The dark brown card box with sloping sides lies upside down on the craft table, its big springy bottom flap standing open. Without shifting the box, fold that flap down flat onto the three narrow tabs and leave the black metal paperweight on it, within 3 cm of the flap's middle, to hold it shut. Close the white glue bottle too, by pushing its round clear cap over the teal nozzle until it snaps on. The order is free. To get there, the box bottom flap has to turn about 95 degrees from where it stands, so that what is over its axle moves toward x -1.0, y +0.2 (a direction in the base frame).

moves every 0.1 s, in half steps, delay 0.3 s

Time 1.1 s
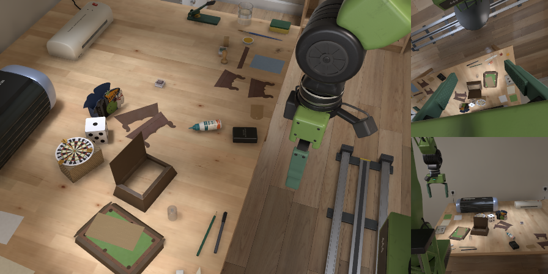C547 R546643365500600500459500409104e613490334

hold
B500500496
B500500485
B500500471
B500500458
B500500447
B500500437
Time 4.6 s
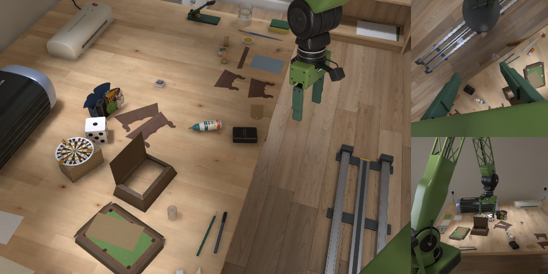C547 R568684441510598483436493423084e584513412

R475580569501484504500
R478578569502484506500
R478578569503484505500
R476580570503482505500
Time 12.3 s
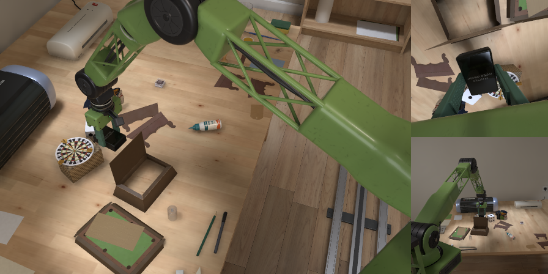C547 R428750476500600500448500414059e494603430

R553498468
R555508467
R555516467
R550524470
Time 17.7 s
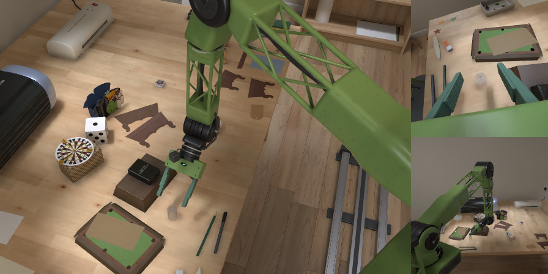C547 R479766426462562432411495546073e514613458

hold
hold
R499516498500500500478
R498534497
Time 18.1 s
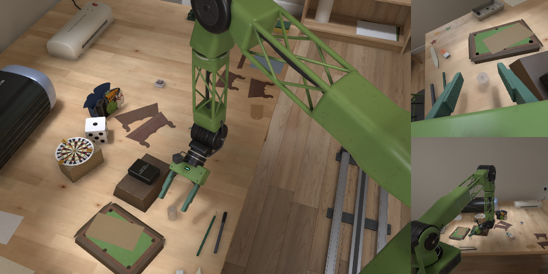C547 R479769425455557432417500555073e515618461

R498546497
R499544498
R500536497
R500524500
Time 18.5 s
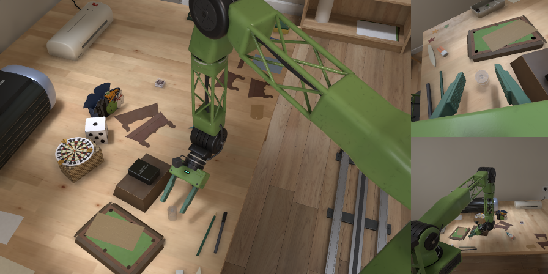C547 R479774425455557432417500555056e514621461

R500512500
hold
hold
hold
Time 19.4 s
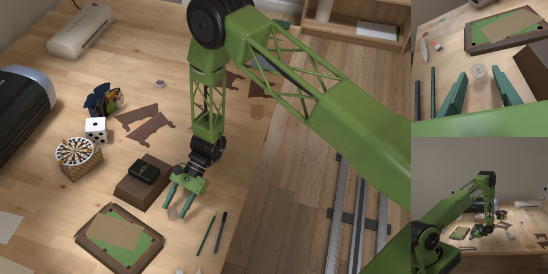C547 R479781424455557432417500555048e512629462

hold
hold
hold
R500480503
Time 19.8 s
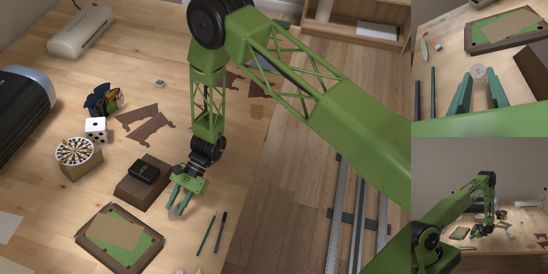C547 R479781424455557432417500555030e512629462

R497456510503500498500
R497438527511506485500
R493432546519512472500
R492436569524516464500
R490448587527518462500
R488464591525516463500
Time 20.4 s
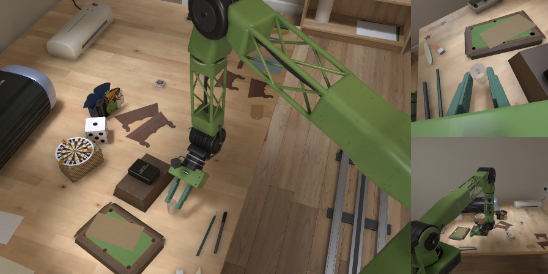C547 R478773427456562435418502557030e514619460

R489478586523514467500
R490486583523514470500
R492492579521512471500
R492496576521512471500
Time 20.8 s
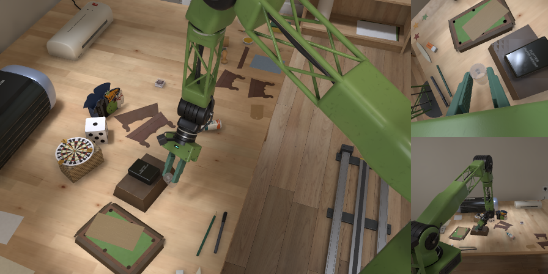C547 R477761444469582452428512568030e517598453

R492500576519512472500
R492502576520512473500
R495506577520512473500
R495510577519512472500
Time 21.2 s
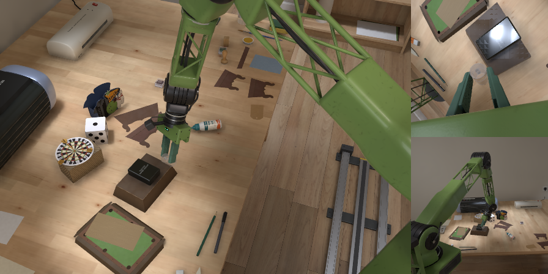C547 R475759462485593468438516577030e516593450

R496514581521512471500
R496518586524514468500
R498524594526516464500
R498534602529516461500
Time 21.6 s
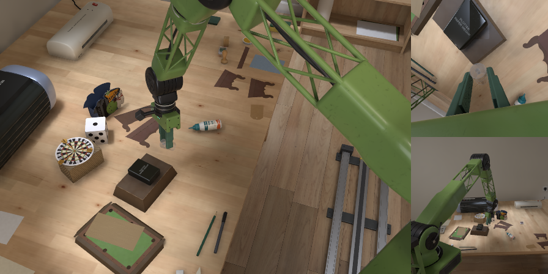C547 R473759478502598482449517584030e513597449

R501546602527516459500
R504554593529516461500
R510558576528516463500
R512558555524514468500
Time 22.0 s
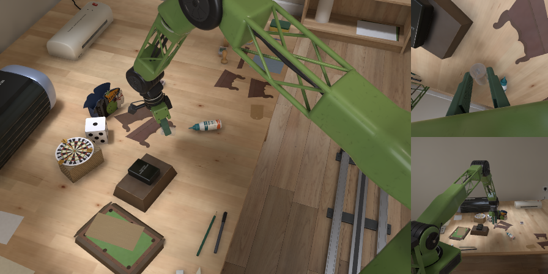C547 R473764498526597497463512592030e507612451

R514556537517510476500
R511546519510504486500
R507534507
R504516502
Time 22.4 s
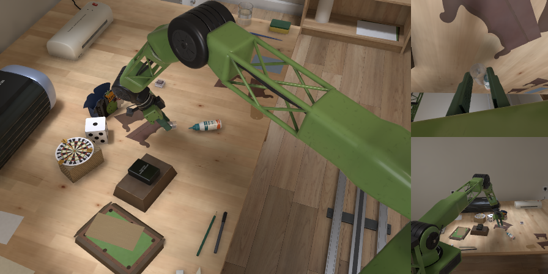C547 R474776515550586509477503597030e501639453

hold
hold
hold
R513506501
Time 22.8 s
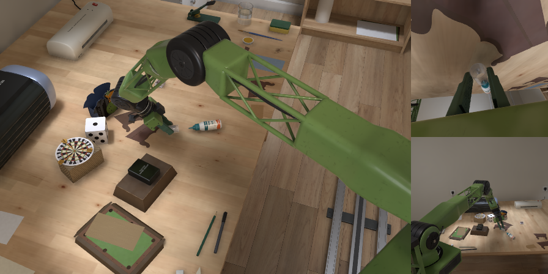C547 R476783518556582512479500598030e500649454

R527510503
R539510507
R545508508
R540504509
R535502508
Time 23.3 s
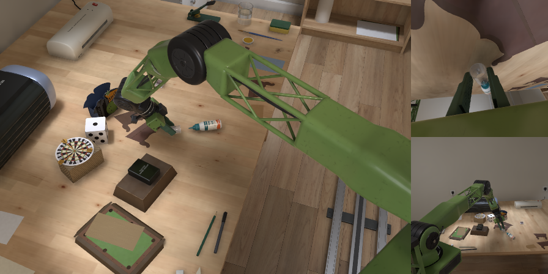C547 R477784518556582512479500598030e501649455

R526502506
R519502503
R511502502
hold
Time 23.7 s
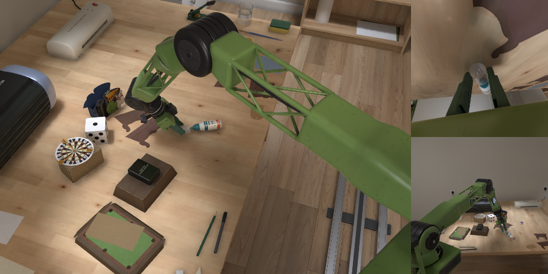C547 R487785520556582512479500598030e505645458

hold
hold
hold
R503500500
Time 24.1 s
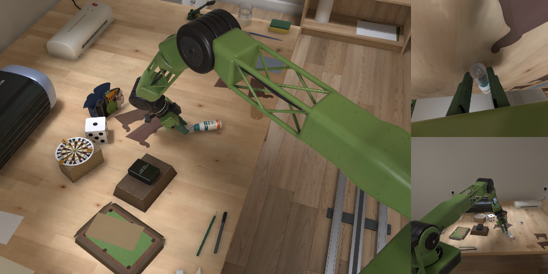C547 R489785520556582512479500598030e506644459

R503498500
R503498500
R503500500
R506500501
R508500501
R510498503
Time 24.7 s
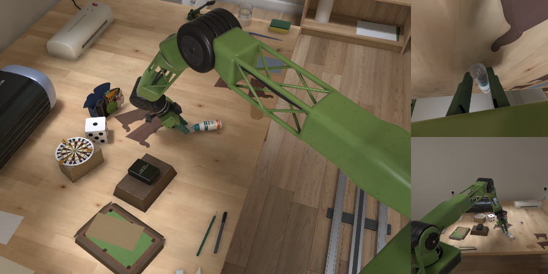C547 R490785520556582512479500598030e507644459

R511500502
R513500501
R514500502
R515500504
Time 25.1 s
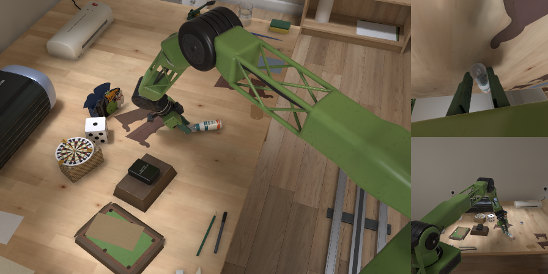C547 R492785521556582512479500598030e507643460

R513500505
R508500501
R503500500
hold
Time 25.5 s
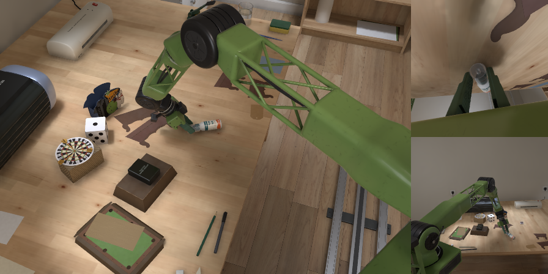C547 R495785521556582512479500598030e509642461

hold
R497500500
R492500499
hold
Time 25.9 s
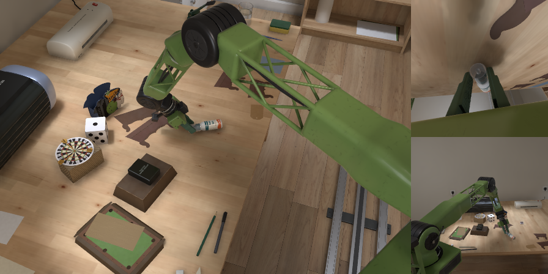C547 R496784521556582512479500598030e509642462

hold
hold
R500502500500500500512
hold
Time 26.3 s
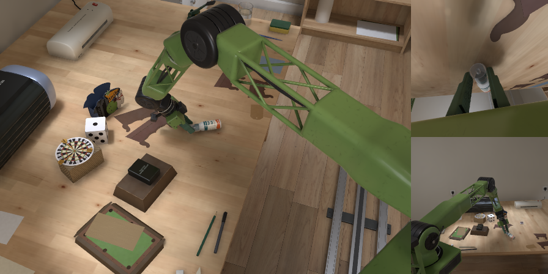C547 R495784521556582512479500598030e509642461

hold
hold
hold
hold
R497482500
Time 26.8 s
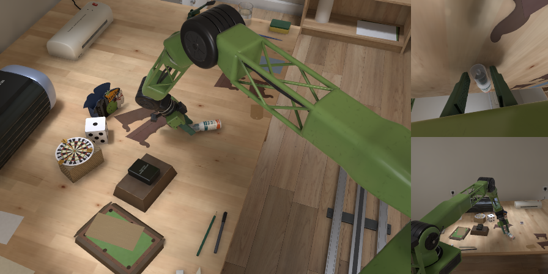C547 R495785521556582512479500598042e509642461

R494464499
R492442499
R490430497
R488424496
R488428496
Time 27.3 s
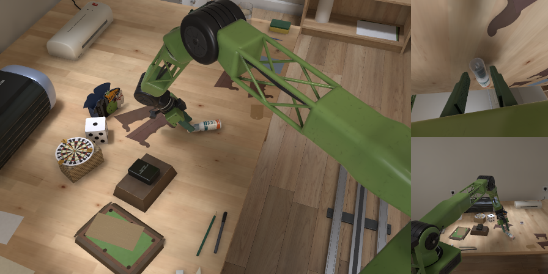C547 R494779521556582512479500598042e509639461

R492444499
R494460499
R497480500
hold
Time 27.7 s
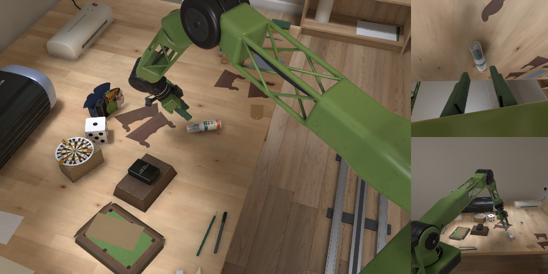C547 R491763521556582512479500598042e509626458

hold
hold
R500498500
hold
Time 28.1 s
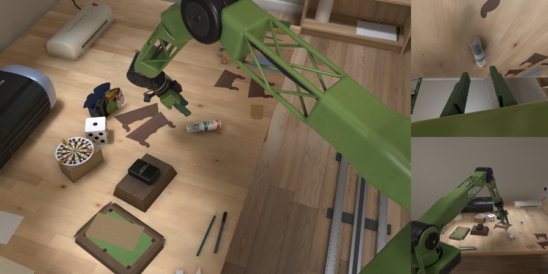C547 R491760520556582512479500598042e510622457

hold
hold
hold
hold
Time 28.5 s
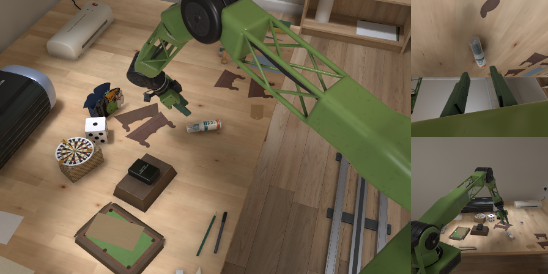C547 R491759520556582512479500598042e510622457

hold
hold
hold
hold
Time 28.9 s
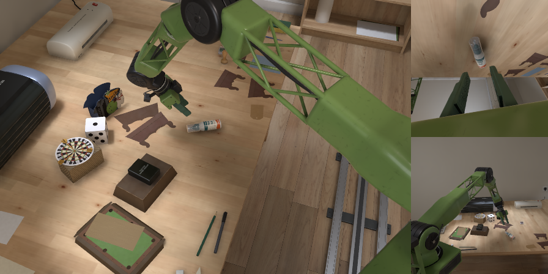C547 R491759520556582512479500598042e510622457

done
